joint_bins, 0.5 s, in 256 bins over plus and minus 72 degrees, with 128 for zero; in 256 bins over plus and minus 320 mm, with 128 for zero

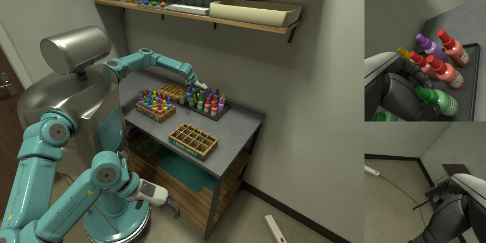R joints 33 65 -3 131 61 -95 37, 439 -348 187, 0 0 -100, 100 0 0, 96, tips 15 -12 123, 21 106 124, 4 106 125. L joints 83 78 -82 101 59 -56 49, 529 464 89, 0 0 -100, -96 -28 0, 25, tips 15 -27 124, 24 -67 125, 7 -67 125. Torso joints 290. Base. Camera 548 -621 752, -10 78 -62, 99 14 1

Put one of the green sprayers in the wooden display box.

128 128 128 128 128 128 128 255 128 128 128 128 128 128 128 128 128 128 128 128 128 128 128 128 11 128 128 128 128 129 128 128 129 128 128 128 128 128
